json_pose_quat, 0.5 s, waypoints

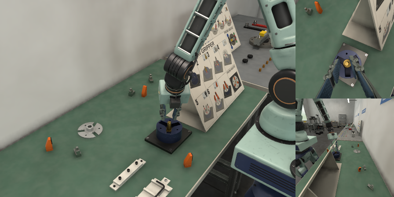R 398 47 956, 29 -29 -91, -72 -70 -1, 30. Base. Camera -88 747 1573, 54 -64 -54, -76 -65 0
{"arm": {"position": [0.398, 0.047, 0.956], "rotation": [0.078, 0.901, -0.382, 0.192], "gripper": 0.030}, "base": [0.000, 0.000, 0.000]}

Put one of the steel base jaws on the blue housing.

{"arm": {"position": [0.584, -0.013, 0.961], "rotation": [0.120, 0.818, -0.530, 0.186], "gripper": 0.034}}
